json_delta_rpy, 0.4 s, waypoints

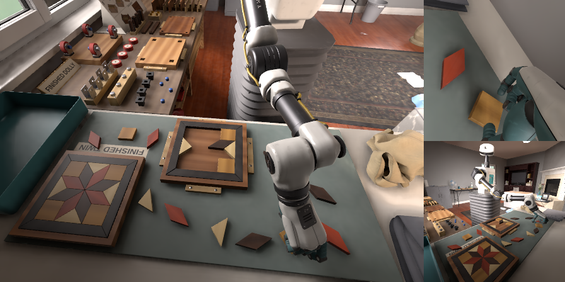R 700 -127 30, 0 0 -100, 94 35 0, 30, tips 16 16 107, 16 78 108, 6 44 74, -9 40 66, -21 39 59. Base. Camera 811 -340 538, -63 6 -77, 8 100 1

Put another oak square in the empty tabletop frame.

{"arm": {"position": {"x": -0.7, "y": -0.1, "z": -19.3}, "rotation": {"roll": 0.1, "pitch": 0.1, "yaw": -0.5}, "grip": 0.32, "thumb": {"thumb_x": 0.0, "thumb_y": -0.1, "thumb_z": 0.1}, "index": {"index_x": -0.4, "index_y": 0.1, "index_z": 0.0}, "middle": {"middle_x": 0.0, "middle_y": 0.0, "middle_z": 0.1}, "ring": {"ring_x": 0.0, "ring_y": 0.0, "ring_z": 0.1}, "little": {"little_x": 0.1, "little_y": 0.0, "little_z": -0.3}}}
